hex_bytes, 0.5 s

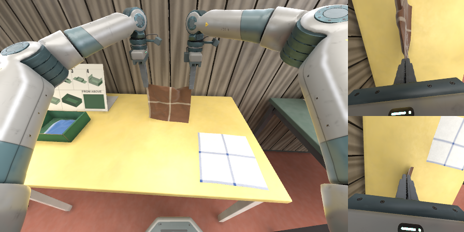R 90 286 556, 0 100 -1, -3 -1 -100, 2. L -146 279 563, 0 100 1, 2 1 -100, 2. Base. Head 0 41. Camera 506, 0 66 75, 100 0 0

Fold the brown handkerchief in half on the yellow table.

87671F67D7ED7F87B1F7783177B6BB7F9803823F92800800800800800
